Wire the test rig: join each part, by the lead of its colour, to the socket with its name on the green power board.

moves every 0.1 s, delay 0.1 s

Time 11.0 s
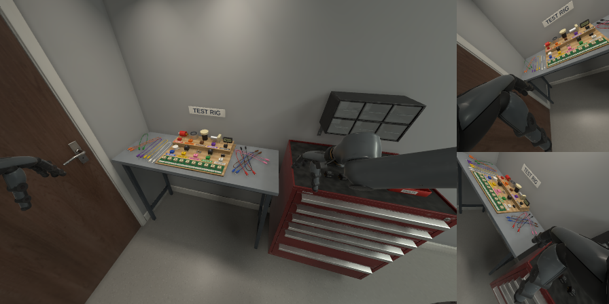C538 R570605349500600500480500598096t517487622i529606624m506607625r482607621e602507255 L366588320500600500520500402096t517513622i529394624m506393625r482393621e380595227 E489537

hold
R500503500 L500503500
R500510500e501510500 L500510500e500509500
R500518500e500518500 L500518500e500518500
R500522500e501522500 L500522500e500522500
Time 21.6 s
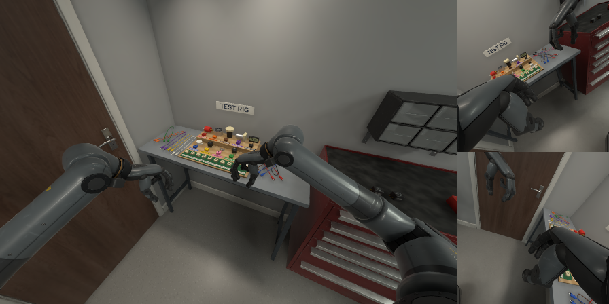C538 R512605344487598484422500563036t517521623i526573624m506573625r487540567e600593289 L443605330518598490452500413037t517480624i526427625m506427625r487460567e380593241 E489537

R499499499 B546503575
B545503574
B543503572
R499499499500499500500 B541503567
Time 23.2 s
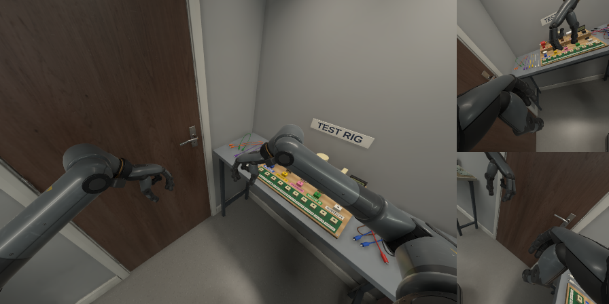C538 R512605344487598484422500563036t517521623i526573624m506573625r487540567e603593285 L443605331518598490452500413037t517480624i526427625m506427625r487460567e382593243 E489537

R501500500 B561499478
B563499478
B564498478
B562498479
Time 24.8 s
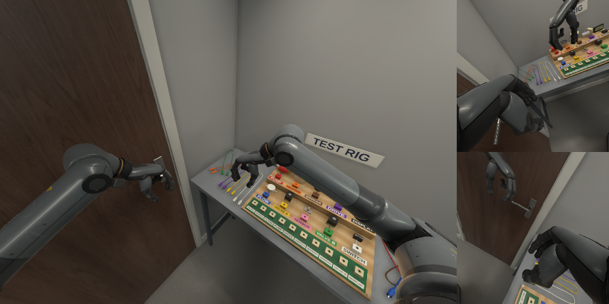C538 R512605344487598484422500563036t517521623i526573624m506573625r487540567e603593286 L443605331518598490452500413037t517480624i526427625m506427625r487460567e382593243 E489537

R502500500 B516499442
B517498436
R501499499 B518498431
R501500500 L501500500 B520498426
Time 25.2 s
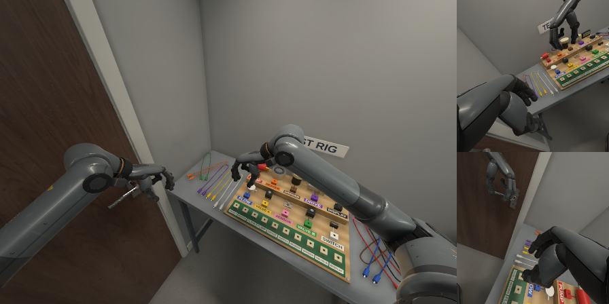C538 R512605344487598484422500563036t517521623i526573624m506573625r487540567e603593285 L443605331518598490452500413037t517480624i526427625m506427625r487460567e382593243 E489537

B521498424
B521498423
B520498423
B520498425
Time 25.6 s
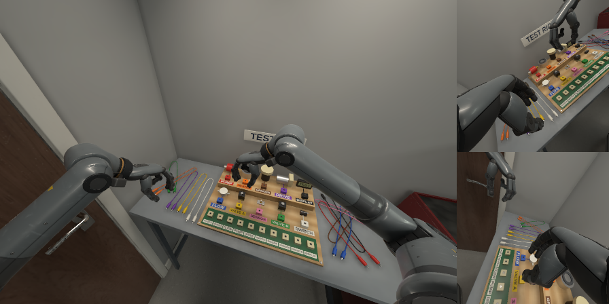C538 R512605344487598484422500563036t517521623i526573624m506573625r487540567e603593284 L443605330518598490451500413037t517480624i526427625m506427625r487460567e382593242 E489537

B519498427
B518498433
L500500500 B516498438
B514498446
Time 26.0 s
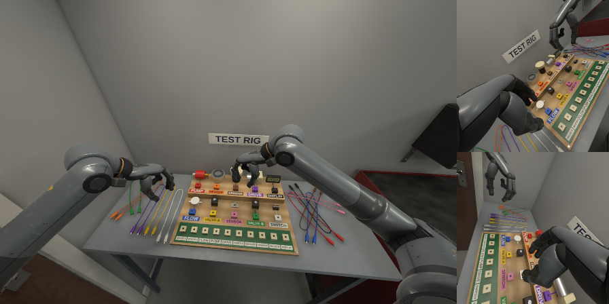C538 R512605344487598484422500563036t517521623i526573624m506573625r487540567e603593284 L443605331518598490451500413037t517480624i526427625m506427625r487460567e382593242 E489537

B512499454
L499499498 B510499463
R499500499 B507499472
B504499482
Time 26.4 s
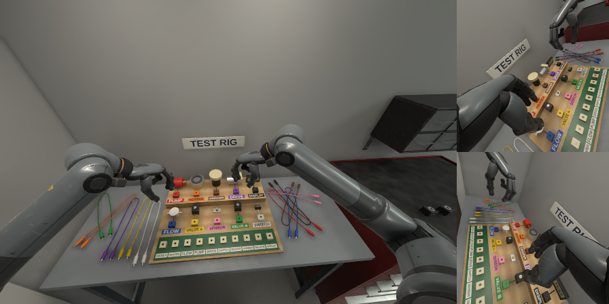C538 R512605344487598484422500563036t517521623i526573624m506573625r487540567e602593284 L443605331518598490451500413037t517480624i526427625m506427625r487460567e382593242 E489537

R498499499
L498499498
R499499499
L500500499
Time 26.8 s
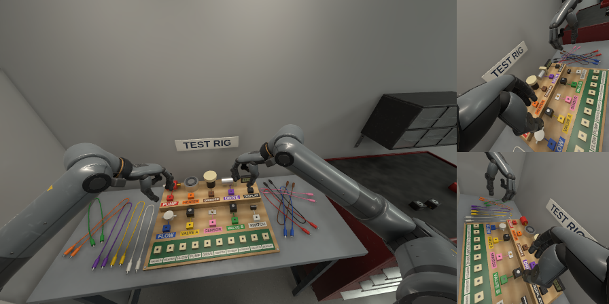C538 R512605344487598484422500563036t517521623i526573624m506573625r487540567e602593284 L443605330518598490451500413037t517480624i526427625m506427625r487460567e382593242 E489537

hold
hold
hold
hold
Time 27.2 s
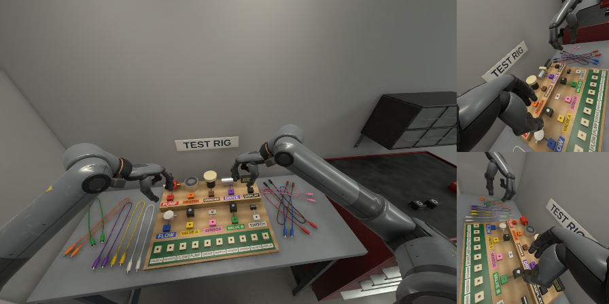C538 R512605344487598484422500563036t517521623i526573624m506573625r487540567e602593285 L443605330518598490452500413037t517480624i526427625m506427625r487460567e382593242 E489537

hold
B500500500 E507507
E524526
E541545
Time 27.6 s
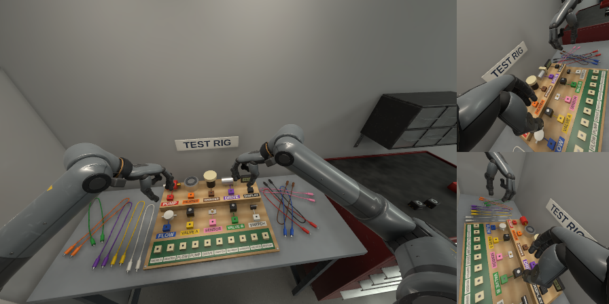C538 R513605344487598484423500563036t517521623i526573624m506573625r487540567e603593284 L444605331518598490451500413037t517480624i526427625m506427625r487460567e382593243 E489537

E545550
E532535
hold
hold
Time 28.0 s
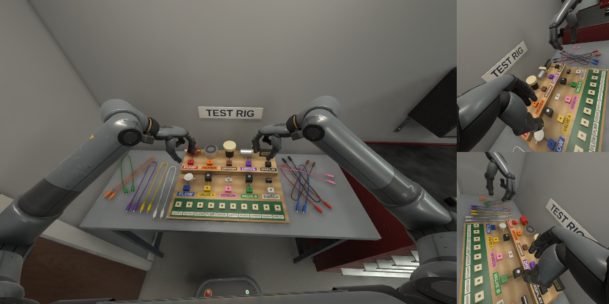C548 R532601342484598486434500575036t517521623i526573624m506573625r487540567e611589268 L462601340516598487437500422037t517480624i526427625m506427625r487460567e386589263 E499547

hold
hold
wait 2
R499499502 L498501502501501502500t500496500i500504500m500504500
R499498504500499501500 L495503505501503503500t500495500i499506500m500505500
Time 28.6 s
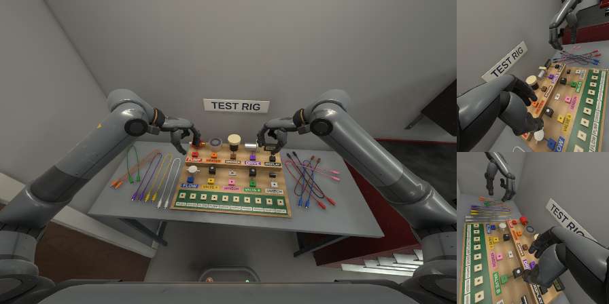C550 R534600341484598487436500577036t517521623i526573624m506573625r487540567e612588266 L464601341516598487436500423037t517480624i526427625m506427625r487460567e387588266 E500549

R499497505 L490506509502506506500t500495500m500505500
R498497505499499501500 L486509512503508508500t500495500i499506500m500505500
R497496506499498502500 L482510515504510510500t500496500m500505500
R496493507499498502500 L478511516505512512500t500496500
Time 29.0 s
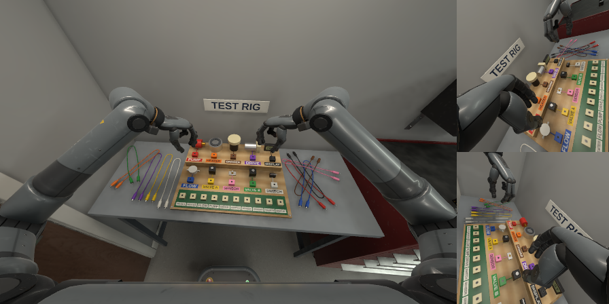C550 R533599343483598486435500576036t517521623i526573624m506573625r487540567e611588268 L460603345506599489430496429026t517475624i525433625m506432625r487460567e387586268 E500549

R495492508499498502500 L475511515504513512500t501492498i500505498m500504498r500500499
R495491509499498502500 L472511513504514511500t500499500i500501500m500501500r500500501
R494490509499498502500 L469511510503515509500r500500501
R493489508499498502500 L467512507502516508500t500502501i500498501m500499501
